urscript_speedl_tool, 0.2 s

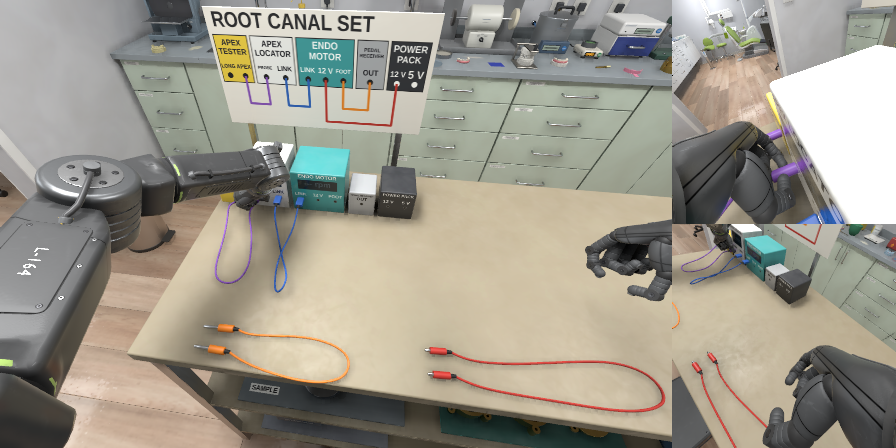R 376 353 224, -25 87 -43, -23 38 90, 18, tips 14 18 91, 14 61 92, 6 36 62, -8 34 55, -18 33 50. L -199 513 585, 17 90 41, 98 -13 -11, 0, tips 11 -30 89, 15 -48 92, 5 -38 53, -8 -36 47, -19 -35 43. Base. Head 8 46. Camera 546, 0 72 70, 100 0 0

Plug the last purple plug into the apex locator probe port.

speedl(in_tool([0.000, 0.002, 0.000, 0.00, 0.00, 0.00]), a=5) # right
rq_move(198) # right
set_thumb([0.000, 0.000, 0.000]) # right
set_index([0.000, 0.000, 0.000]) # right
set_middle([0.000, 0.000, 0.000]) # right
set_ring([0.000, 0.000, 0.000]) # right
set_little([0.000, 0.000, 0.000]) # right
speedl(in_tool([-0.014, 0.000, -0.005, 0.00, 0.00, 0.00]), a=5) # left
rq_move(255) # left
set_thumb([0.000, 0.000, 0.000]) # left
set_index([0.000, 0.000, 0.000]) # left
set_middle([0.000, 0.000, 0.000]) # left
set_ring([0.000, 0.000, 0.000]) # left
set_little([0.000, 0.000, 0.000]) # left
set_base([0.000, 0.000, 0.00])
set_head([0.00, 0.00])
